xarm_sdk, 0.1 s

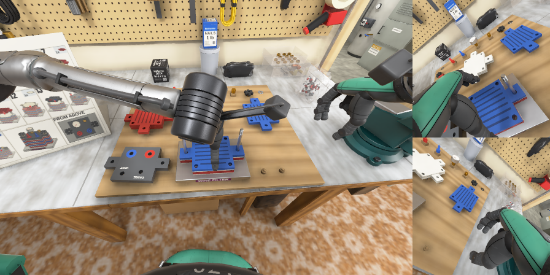R 389 -260 145, 0 0 -100, 99 12 0, 46, tips 15 16 125, 24 77 125, 6 77 126, -10 40 66, -21 39 60. L 366 4 89, 3 -7 -100, -99 -13 -2, 96, tips 15 20 119, 21 -110 122, 4 -114 121, -13 -115 117, -27 -108 99. Base. Head 3 44. Camera 116 4 392, 66 4 -75, 5 -100 0
right.set_servo_cartesian([388.8, -259.7, 145.3, -179.8, -0.2, 96.8])
right.set_gripper_position(409)
right.move_thumb(14.9, 16.0, 124.6)
right.move_index(23.6, 77.3, 125.3)
right.move_middle(6.0, 77.1, 125.5)
right.move_ring(-9.7, 40.3, 66.2)
right.move_little(-21.2, 39.1, 59.9)
left.set_servo_cartesian([366.4, 4.4, 88.8, -179.0, -4.4, -82.6])
left.set_gripper_position(850)
left.move_thumb(15.1, 19.9, 118.7)
left.move_index(20.8, -110.2, 122.3)
left.move_middle(3.7, -114.3, 121.1)
left.move_ring(-12.6, -114.8, 116.9)
left.move_little(-27.4, -108.4, 99.4)
base.move(0.0, 0.0, 0.0)
head.move(3.1, 43.9)

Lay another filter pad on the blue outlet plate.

right.set_servo_cartesian([388.7, -259.8, 145.4, -179.8, -0.2, 96.8])
right.set_gripper_position(405)
right.move_thumb(14.9, 16.2, 124.6)
right.move_index(23.6, 76.9, 125.3)
right.move_middle(6.0, 76.9, 125.5)
right.move_ring(-9.8, 40.6, 65.6)
right.move_little(-21.0, 39.0, 59.9)
left.set_servo_cartesian([369.5, 9.1, 131.8, -179.0, -4.4, -82.6])
left.move_thumb(15.0, 19.9, 118.6)
left.move_index(20.7, -113.6, 120.2)
left.move_middle(3.8, -114.6, 121.2)
left.move_ring(-12.5, -114.5, 117.3)
left.move_little(-28.1, -111.4, 97.1)
head.move(3.1, 43.8)
